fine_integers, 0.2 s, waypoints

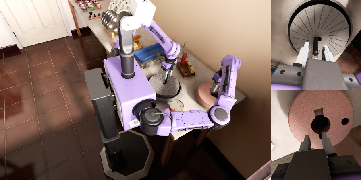R 591 -114 126, 0 0 -100, 99 -15 0, 33. L 359 106 133, 0 0 -100, -95 -32 0, 38. Base. Camera -124 -563 886, 23 62 -75, 93 -36 0
59094,-11449,12609,-23830,-20463,-5,3266,35907,10565,13258,-25494,18349,28,3800,0,0,0

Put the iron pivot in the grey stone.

59057,-11471,12656,-23894,-20416,-41,3266,35969,10531,13330,-25551,18379,-49,0,3,0,2
